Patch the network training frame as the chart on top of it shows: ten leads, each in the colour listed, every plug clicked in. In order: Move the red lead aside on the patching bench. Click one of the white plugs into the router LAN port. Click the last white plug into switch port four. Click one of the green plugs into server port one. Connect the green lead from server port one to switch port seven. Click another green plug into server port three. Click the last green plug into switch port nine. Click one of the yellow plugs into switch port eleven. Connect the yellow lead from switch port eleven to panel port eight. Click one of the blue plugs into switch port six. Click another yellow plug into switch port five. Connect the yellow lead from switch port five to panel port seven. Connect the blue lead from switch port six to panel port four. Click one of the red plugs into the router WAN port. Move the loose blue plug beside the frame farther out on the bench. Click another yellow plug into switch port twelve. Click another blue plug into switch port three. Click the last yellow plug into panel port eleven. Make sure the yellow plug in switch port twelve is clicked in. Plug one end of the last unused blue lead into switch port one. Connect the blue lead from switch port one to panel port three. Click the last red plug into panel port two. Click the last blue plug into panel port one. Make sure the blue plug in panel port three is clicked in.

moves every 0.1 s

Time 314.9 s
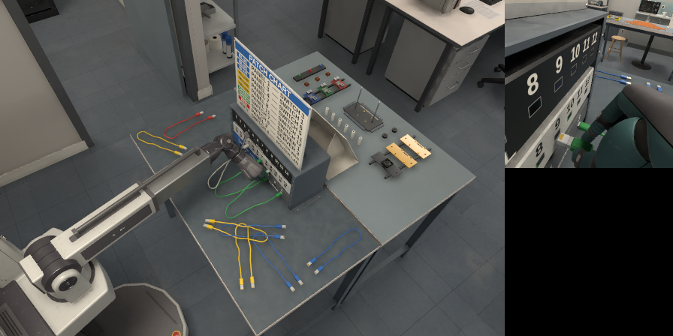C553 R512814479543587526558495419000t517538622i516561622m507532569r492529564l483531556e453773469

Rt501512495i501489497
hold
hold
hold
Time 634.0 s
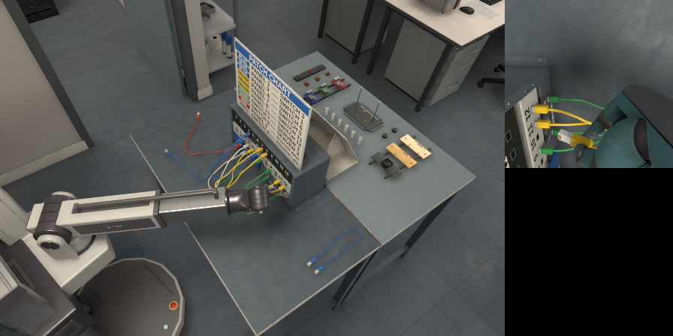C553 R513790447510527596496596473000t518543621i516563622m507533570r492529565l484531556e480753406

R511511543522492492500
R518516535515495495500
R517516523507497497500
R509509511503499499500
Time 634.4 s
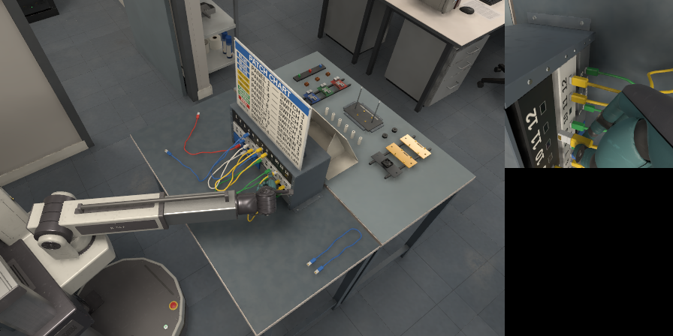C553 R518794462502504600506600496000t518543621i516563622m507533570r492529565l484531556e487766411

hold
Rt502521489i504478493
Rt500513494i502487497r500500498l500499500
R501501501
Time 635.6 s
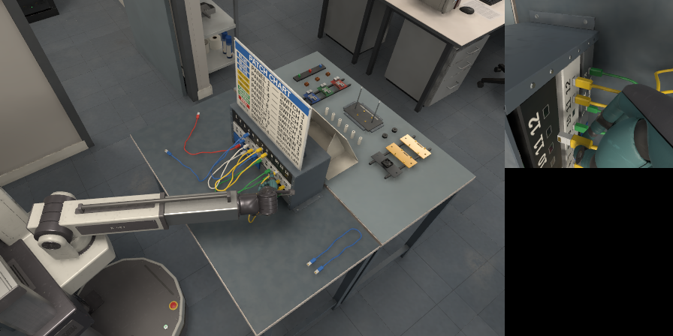C553 R519795462502503600506600497000t517542622i516563622m507533570r493529564l483531556e488767412

R505499503498503501500
R506498503498503501500
R505499503499503501500
R504499503
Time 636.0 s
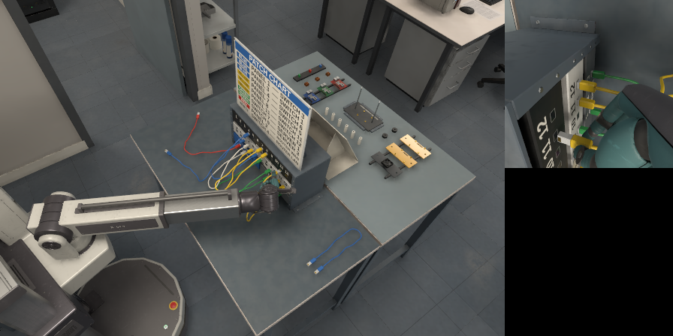C553 R521795463506505600505600495000t517542622i516563622m507533570r493529564l483531556e488766413

R503499502
R501499502
R500499503
R500501504
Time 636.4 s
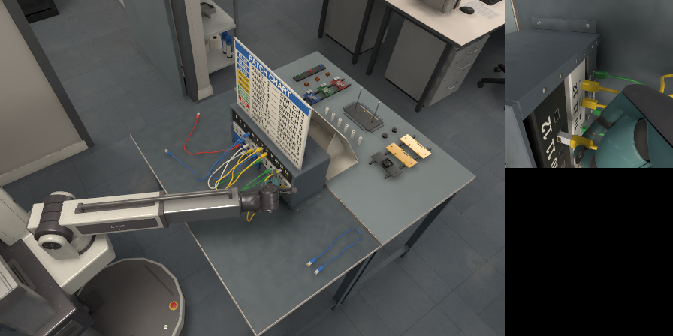C553 R522794464507505600504600495000t517542622i516563622m507533570r493529564l483531556e489765414

R500503503
R501502501
R502500499
R503499498
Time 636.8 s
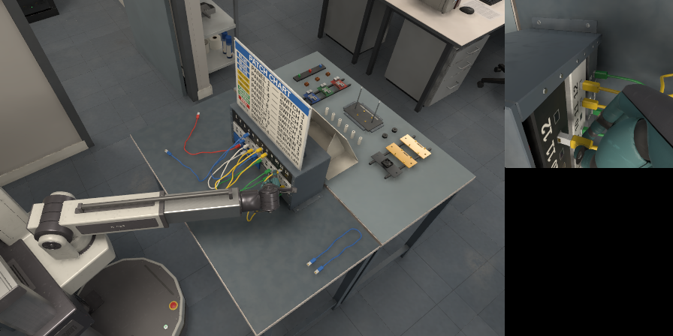C553 R522795464507505600504600495000t516542622i516563622m507533570r493529564l483531556e489766414

R503497499
R501498502t500515494i502486497r499500499
R499500504
R499501504t501518492i503483495
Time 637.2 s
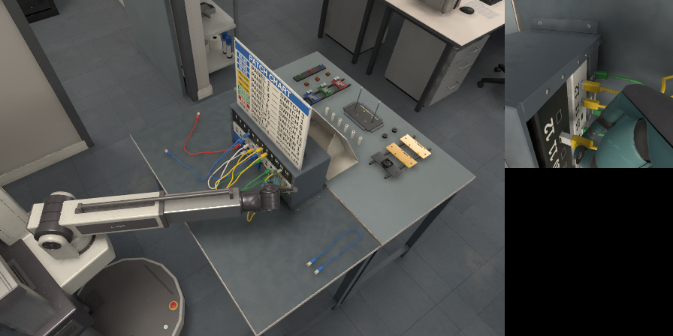C553 R523794464507505600504600495000t516542622i516563622m507533570r492529564l483531556e489765414

R500502503t501516493i503485496
R502501502t500515494i502486497
R502500501t501515494
R502499501t502517492i503481495
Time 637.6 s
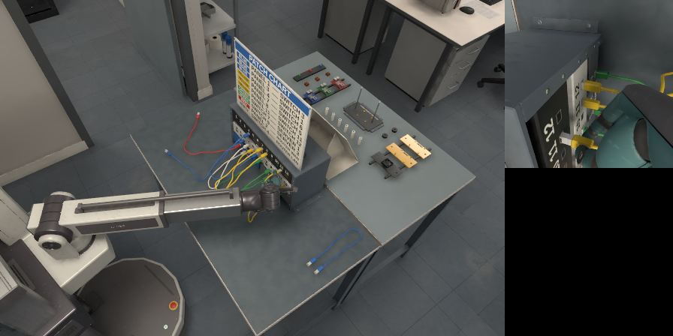C553 R523795464507505600504600495000t515542622i516564622m507533570r492529564l483531556e490766414

Rt503520490i504478493
Rt503523488i504476492
Rt503525486i504472490
Rt503527485i504469488
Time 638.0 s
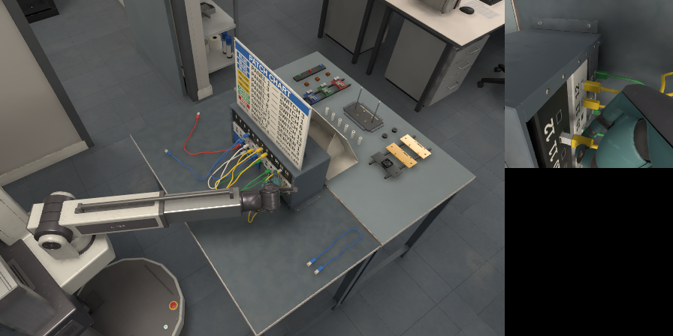C553 R523795464507505600504600494000t516543621i517564623m507533570r492529564l483531556e490765414

Rt504528484i505467487
R501500501500501500500t506534479i508462483l501500501
R502500501503503502500t507538474i509457478
R502500501505508503500t507539472i509456477
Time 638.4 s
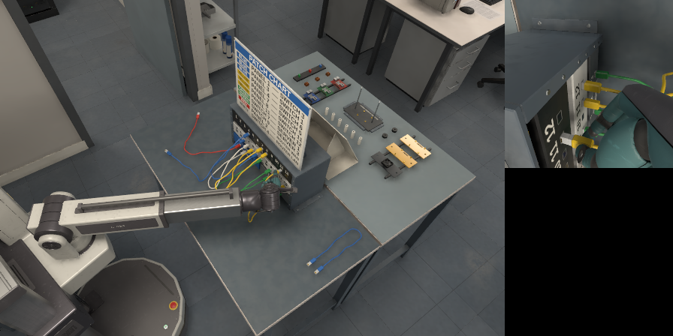C553 R523795464509504600503600496000t516544621i516563622m507533570r492529564l483531556e489766414

R501501502504517502500
R499501503501525501500
R498500503500528501500
R499500503501526501500
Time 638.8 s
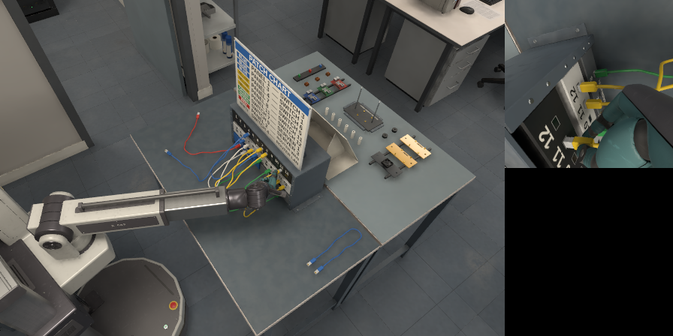C553 R523795465539501592500600499000t514544621i516564622m506533570r492529564l483530556e476767418

R502500503501516501500
R505500502501506502500
R507499501502502503500
R508498502503501504500
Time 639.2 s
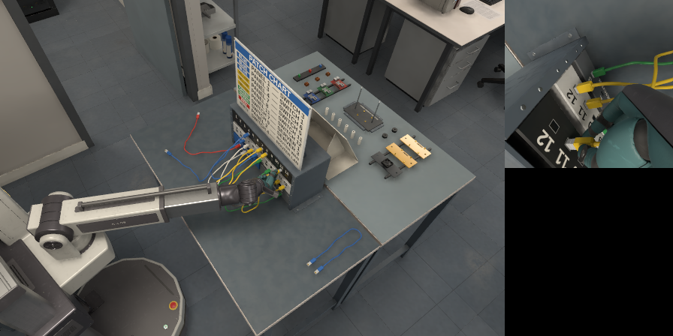C553 R524794465552501586496600502000t513545621i515565623m506533570r492529564l483530556e471767420

R508496503502501504500
R508496503502501503500
R507498505502501502500
R508500505502501502500
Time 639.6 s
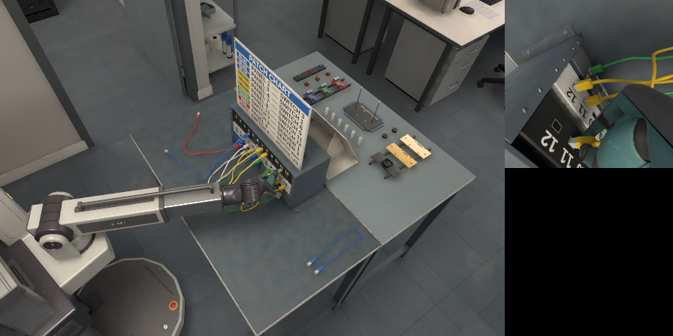C553 R525794465552501585490599504000t512546620i515566623m506533571r492529564l483530556e473766420

R509502505502500501500
R509503505502500500500
R510500504
R511497504501501500500
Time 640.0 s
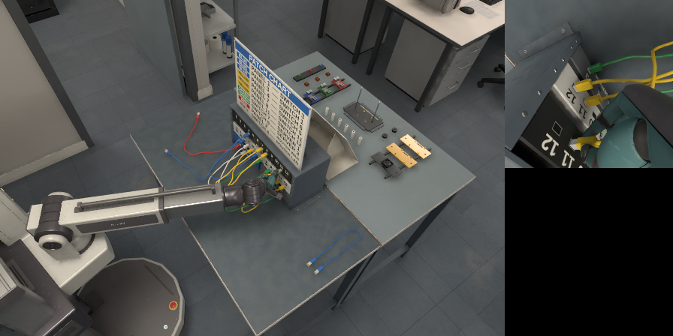C553 R525794465552501586489599506000t511547620i515566623m506533571r492529564l483530556e475767420

R509496505
R506495505
R506498505
R506500505
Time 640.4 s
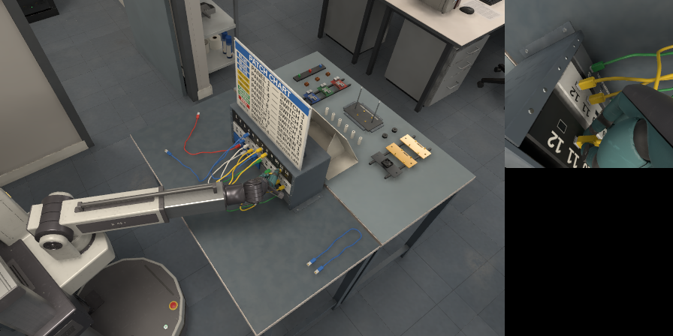C553 R526793466552501585488599506000t511548619i515567623m506533571r492529564l483530556e476766420

hold
R506500504
hold
hold
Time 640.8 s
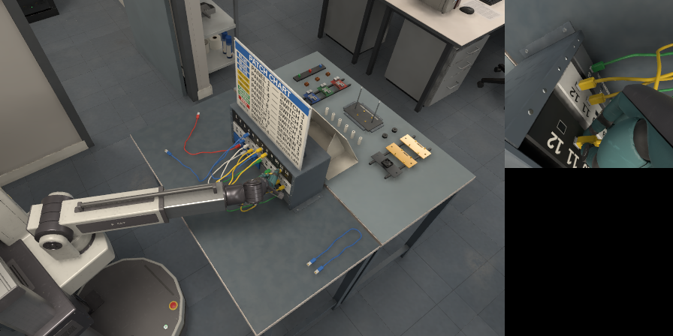C553 R526794466552501585488599506000t511548619i515567623m506533571r492529564l483530556e476766420

R503502503497500493500
R500504502494500488500
R499503501495501492500
R498502499498501497500
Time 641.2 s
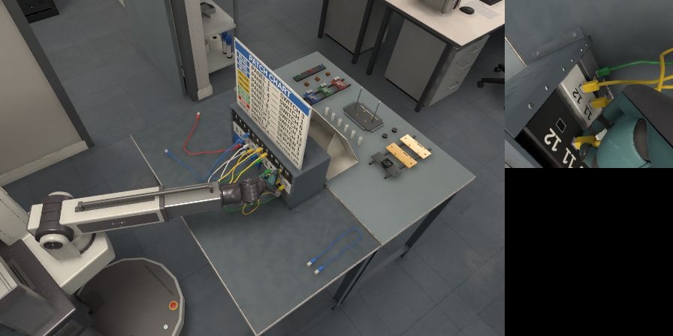C553 R526794466552501585498600500000t513547620i515566623m506533571r492529564l483530556e472767422

hold
R499502499
hold
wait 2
Rt508532478i508457480m501499501r500501500l500500502
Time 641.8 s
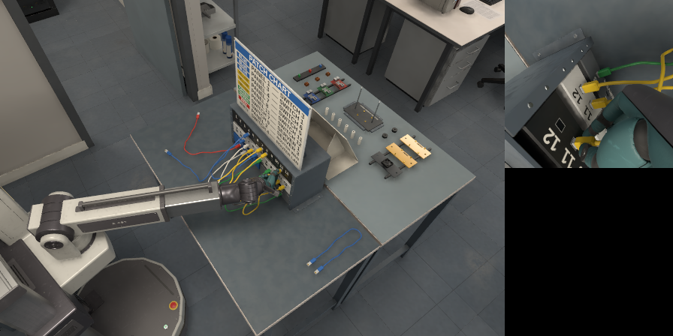C553 R525794466552500585499600500000t513546620i516566623m506533571r492529564l483530556e471767422

R499501498t505515491i504472491m500500506r500501505
Rt503493500i501491498m500502512r500502512l500500508
R499500497t501486502i497499500m500503514l500501509
R500499495t500486501r499503510
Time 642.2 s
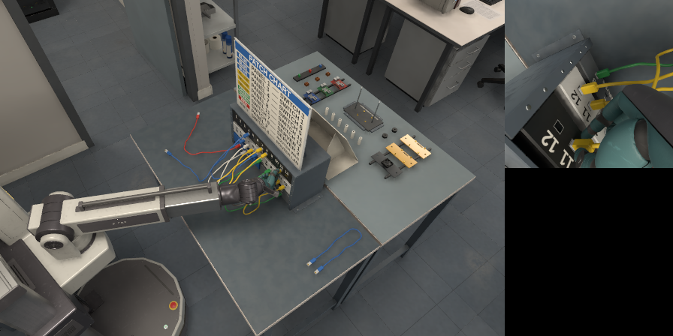C553 R525794465552500585499600500000t515536621i516565623m507535583r492530574l483531564e471767421

R498498494i497500500m500502506r499503507l500502507
R495496488t500497500i498498499r499502506l500501506
R494496481500499500500i499497499
R498507474500497501500i499496499
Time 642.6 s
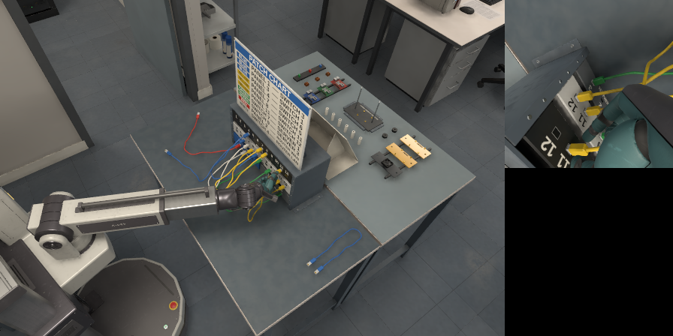C553 R523793458551501586499600500005t515530622i515564622m506536587r491532581l482532571e469766416

R504522472499496501500i500499500r500499498
R508536478499496500500r501499497
R509542488500497499500i500501500
R512538500501499499500
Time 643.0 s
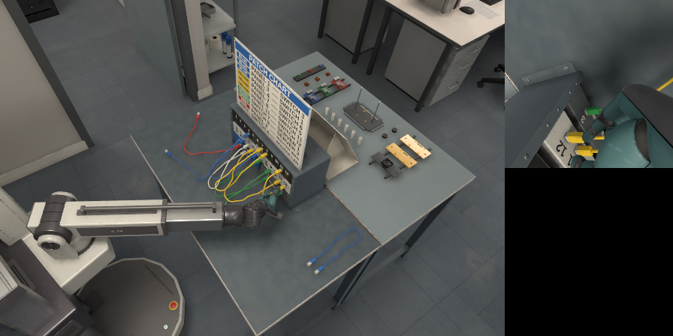C553 R526809450547500588500600500005t515531622i516564622m506536587r492532579l482532571e474777407

R514529507500500499500
R509516506
hold
R500500501
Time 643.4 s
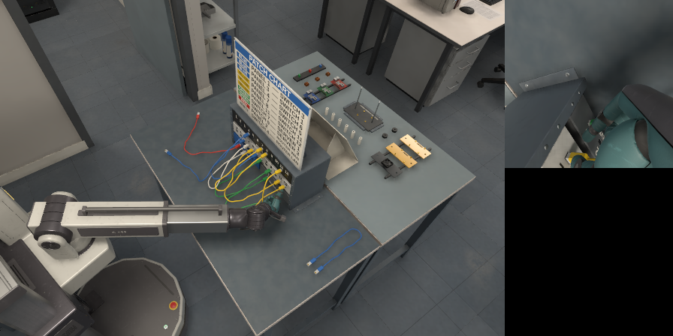C553 R529815452547500588500600500005t515531622i516564622m506536587r492532579l482532571e478784408

hold
hold
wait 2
R499499501
hold
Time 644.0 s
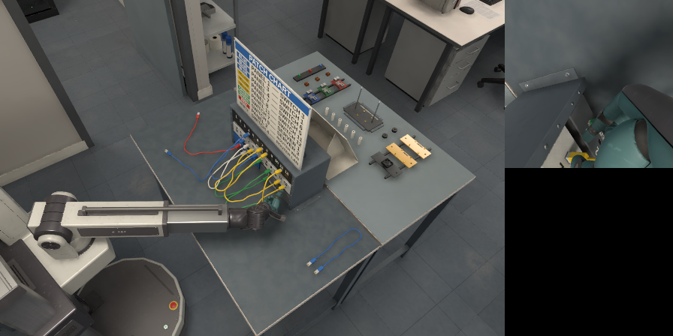C553 R529814452547500588500600500005t515531622i516564622m506536587r492532579l482532571e477784408

hold
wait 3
R501499505
R501498508
R499499509
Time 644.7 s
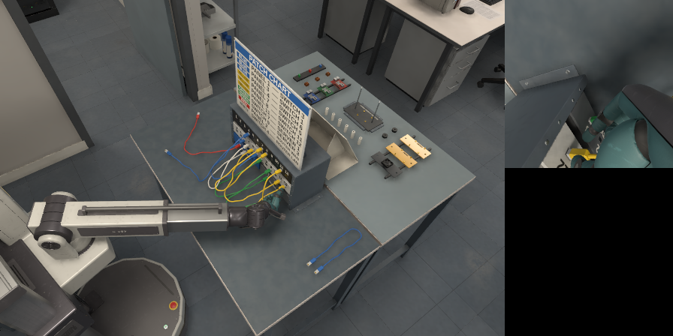C553 R529814454547500588500600500005t515531622i516564622m506536587r492532579l482532571e478784410

R496500508
R496500506
R498500504
hold
